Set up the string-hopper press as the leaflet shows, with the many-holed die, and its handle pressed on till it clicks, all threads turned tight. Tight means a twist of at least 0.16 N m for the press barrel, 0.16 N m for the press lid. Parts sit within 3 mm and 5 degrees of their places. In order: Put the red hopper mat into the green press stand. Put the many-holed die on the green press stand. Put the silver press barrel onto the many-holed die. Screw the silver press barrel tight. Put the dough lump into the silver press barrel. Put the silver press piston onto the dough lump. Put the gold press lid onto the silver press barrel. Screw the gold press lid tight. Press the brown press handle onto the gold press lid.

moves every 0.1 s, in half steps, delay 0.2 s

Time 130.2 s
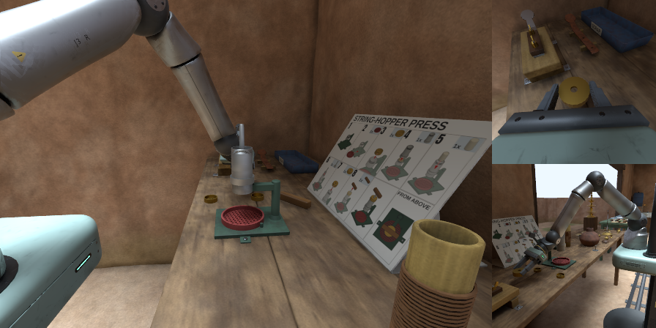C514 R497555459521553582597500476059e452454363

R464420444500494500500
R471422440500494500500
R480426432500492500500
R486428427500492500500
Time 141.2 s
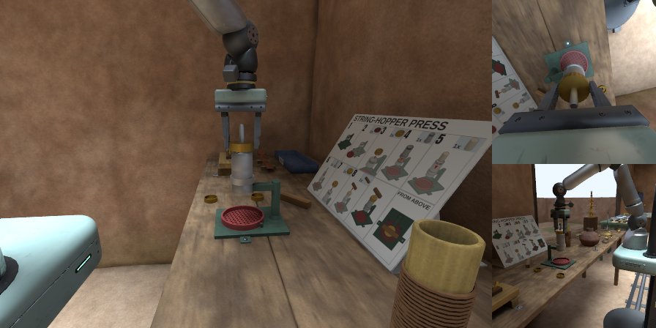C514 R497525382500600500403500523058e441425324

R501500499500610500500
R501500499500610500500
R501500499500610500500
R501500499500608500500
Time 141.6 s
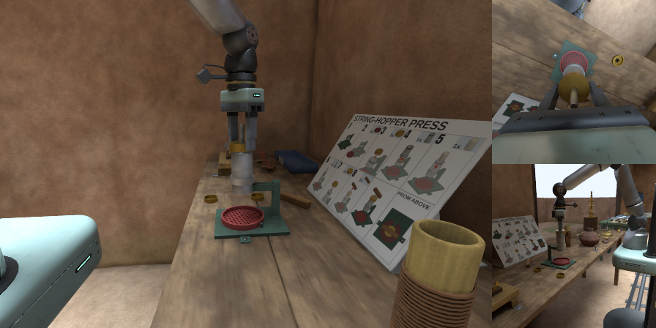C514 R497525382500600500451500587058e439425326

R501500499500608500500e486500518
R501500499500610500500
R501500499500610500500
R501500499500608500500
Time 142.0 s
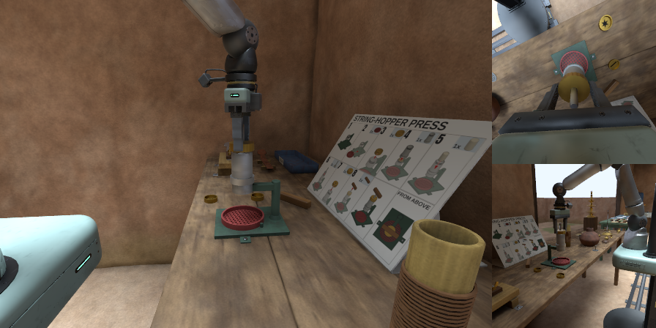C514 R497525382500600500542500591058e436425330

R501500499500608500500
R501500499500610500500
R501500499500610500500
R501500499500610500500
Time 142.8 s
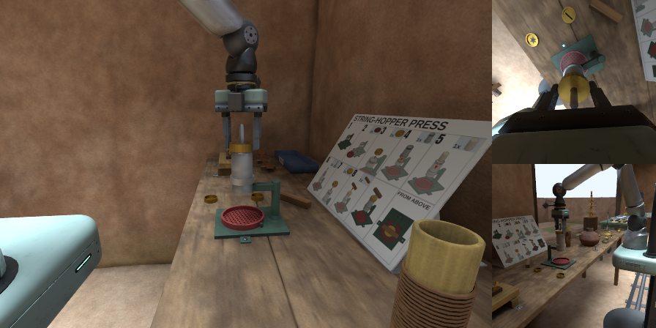C514 R497525382500600500591500459058e432426335

R501500499500544500500e489504515
R501500499500536500500e474510537
R501500499500532500500e463516549
R501500499500524500513e466518546
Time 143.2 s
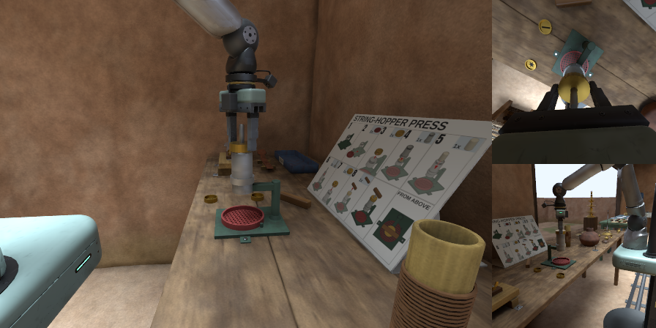C514 R497525382500600500563500422058e429426338

R501498499500512500500
hold
hold
hold
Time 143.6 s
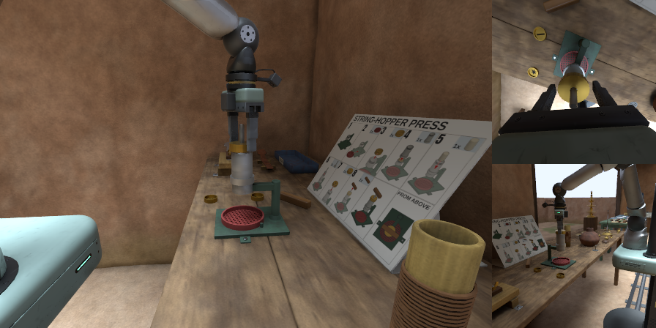C514 R497525382500600500551500414071e423429346

hold
R500502500500466500500
R500502500500432500500
R500500500500410500500
R499498501500396500500
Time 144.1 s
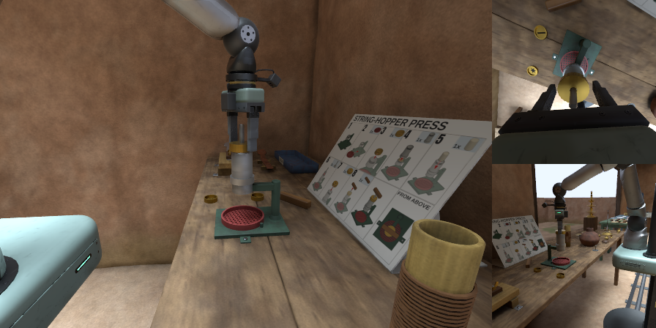C514 R497525382500600500566500425071e425429344

R500500500500388500500
R500500500500388500500
R500500500500388500500
R500500500500388500500
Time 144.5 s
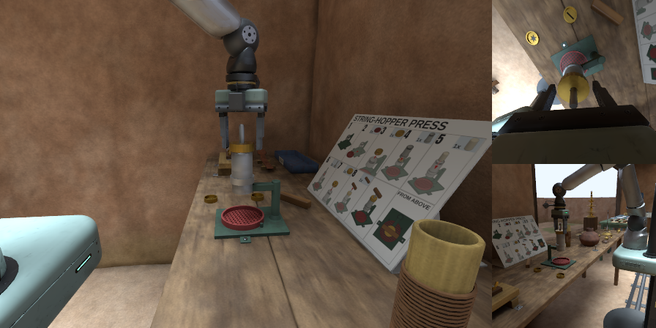C514 R497525382500600500600500494071e428427339

R500500500500390500500e509496489
R500498500500390500500
R499500501500388500500
R500500500500388500500
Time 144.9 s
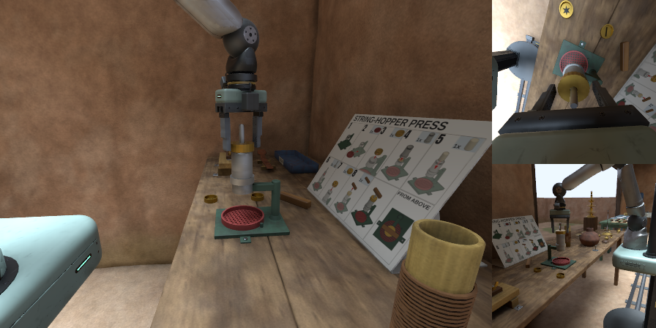C514 R497525382500600500578500563071e430426337

R500500500500388500500
R500500500499390501500
R500500500499390501500
R500500500500388500500
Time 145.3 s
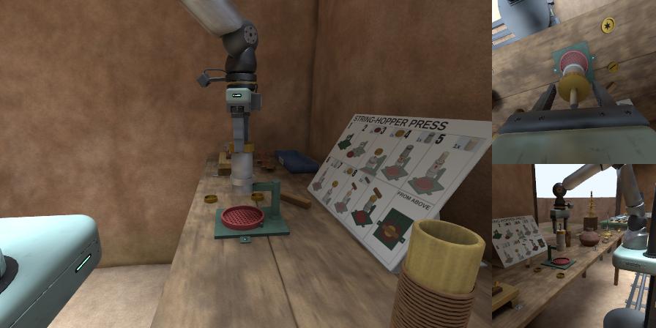C514 R497525382500600500503500600071e433425333

R500500500501388501500
R500500500500388500500
R500500500500390500500
R499500499500390500500e505500493
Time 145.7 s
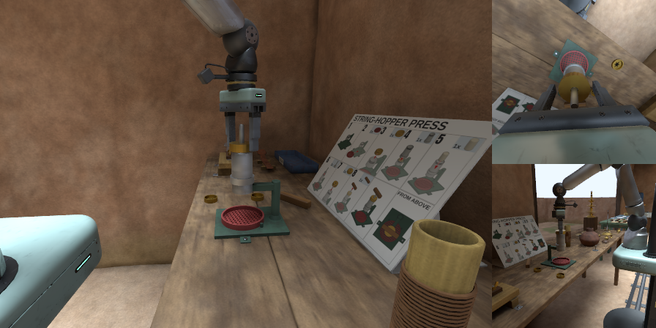C514 R497525382500600500420500561071e436425330

R500500500500388500500
R500500500500388500500
R501500499500388500500
R500500500500388500500
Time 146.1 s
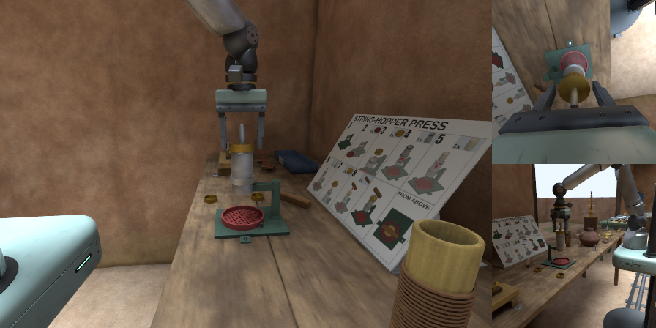C514 R497525382500600500400500491071e437425328

R500500500500390500500
R500500500500390500500
R500500500500388500500
R500500500500388500500
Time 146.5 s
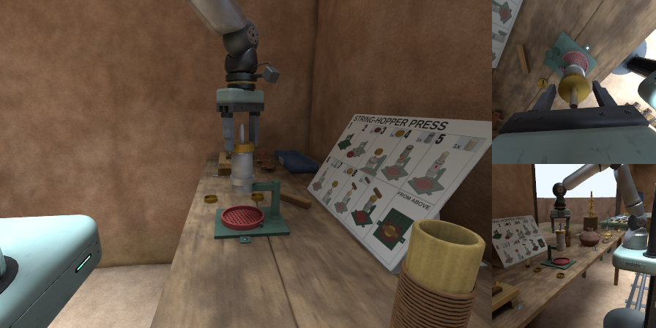C514 R497525382500600500441500419071e440425325

R500500500500388500500
R500500500500392500500e507502493
R500500500500412500500
R500500500500432500500e513502488
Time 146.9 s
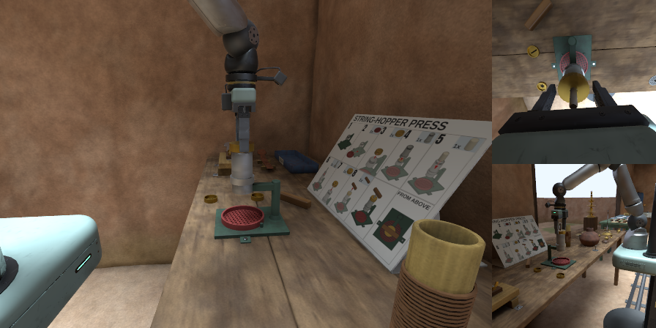C514 R497525382500600500523500403071e443426322

R500500500500452500500e530506473
R500502500500468500460e540510464
R500500500501484501460
R501498499500494500490
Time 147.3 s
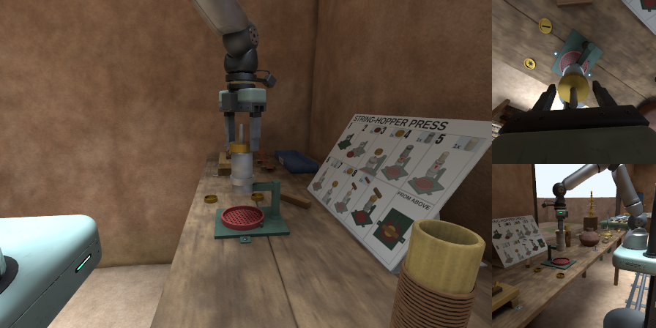C514 R497525382500600500570499429071e446426319

R501498499500500500490
R501498499501500501490
hold
hold
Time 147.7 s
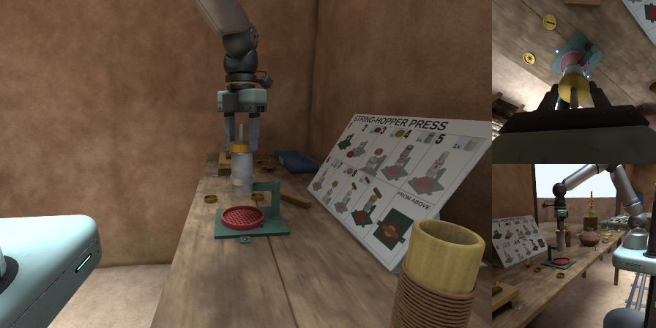C514 R497525382500600500576500434058e449427316

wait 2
R501500499500534500500
R501500499500570500500
R501500499500594500500
R501500499500606500500
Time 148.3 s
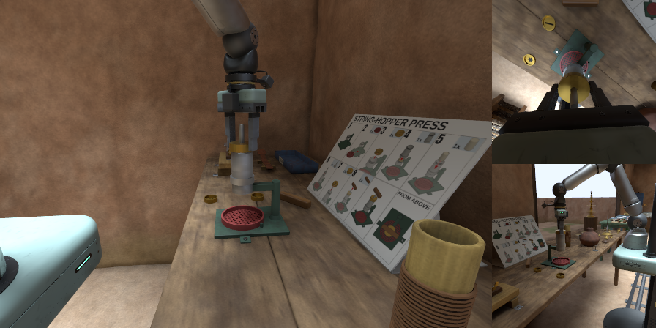C514 R497525382500600500569500428058e449427317

R501500499500612500500
R501500499500614500500
R501500499500614500500
R501500499500612500500
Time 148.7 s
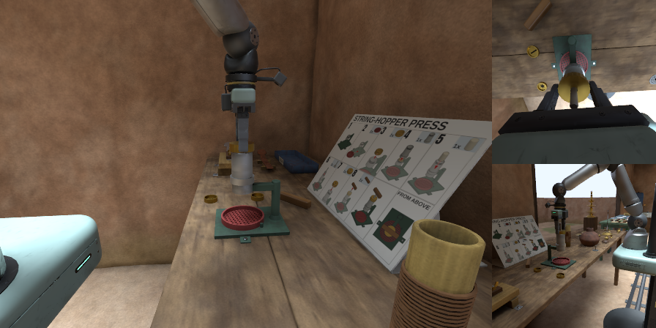C514 R497525382500600500500500400058e446426320

R501498499500612500500
R501498499500612500500
R501498499499614499500
R501498499499614499500
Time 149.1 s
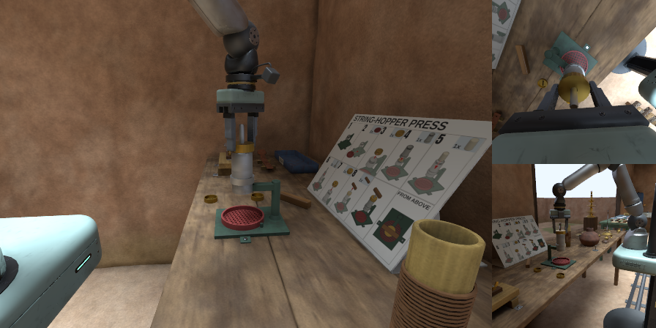C514 R497525382499600500425500434058e444426322

R501498499500612500500
R501498499499612499500
R501498499499612499500
R501498499499612499500
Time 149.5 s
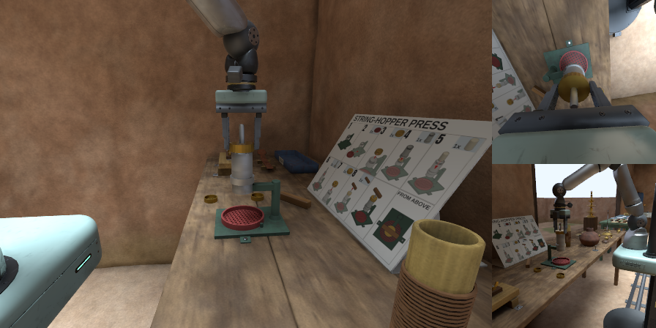C514 R497525382499600500401499514058e441425325

R501498499499612499500
R501498499499610499500
R501498499499610499500
R501498499499612499500
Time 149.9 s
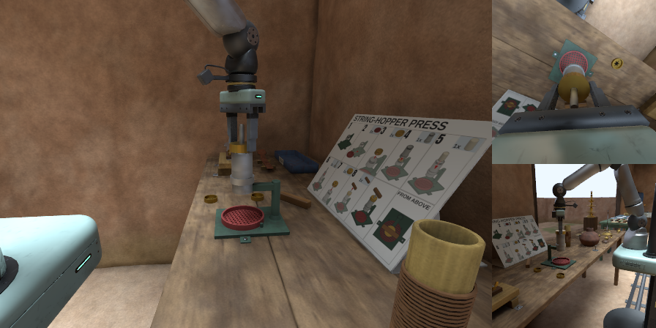C514 R497525382500600500446500584058e439425327

R501498499499612501500
R501498499499612501500
R501498499497612500500
R501498499497612500500
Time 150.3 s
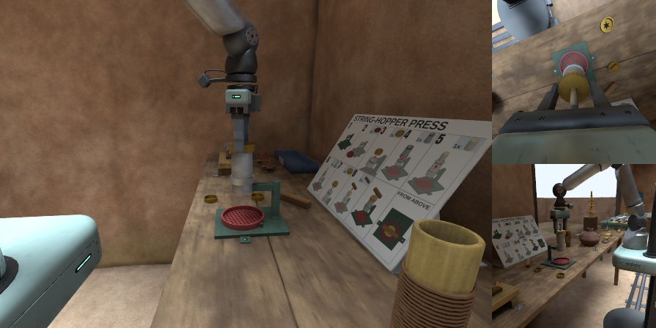C514 R497526382500600501527500596058e437425329

R501498499499610501500
R501498499499612501500
R501498499499612501500
R501498499499612501500
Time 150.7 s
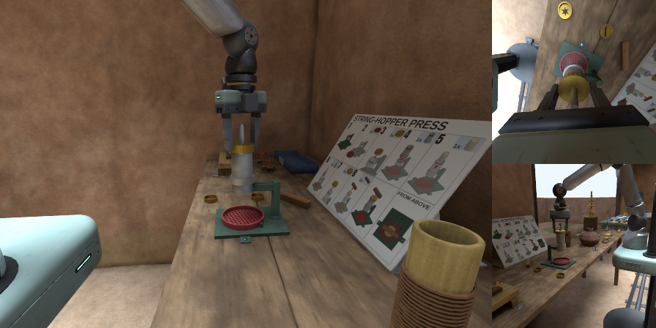C514 R497526382500600501590500543058e434425332

R501498499499612501500
R501498499499606501500e486504520
R501498499500580500500
R501498499500552500500
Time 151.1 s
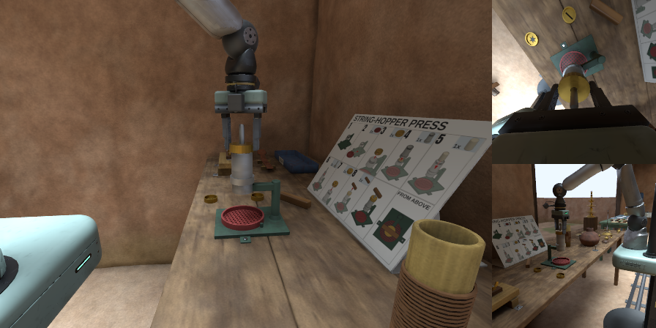C514 R497526382500600500592500461058e432426335

R501500499500540500500e488506519
R501500499500534500500e471512539
R501498499500528500500e463518549
R501498499500518500513e471516539
